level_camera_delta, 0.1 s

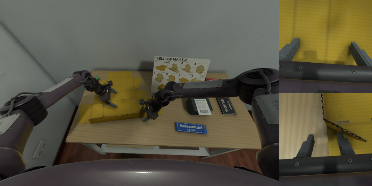R 30 689 308, -42 91 -5, -12 0 99, 49. L -174 700 446, 51 86 7, 13 0 -99, 109. Base. Head 0 54. Camera 718, 0 81 58, 100 0 0

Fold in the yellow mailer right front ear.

R476501510500500500501 L502513494500501501501 B500500500 E500500
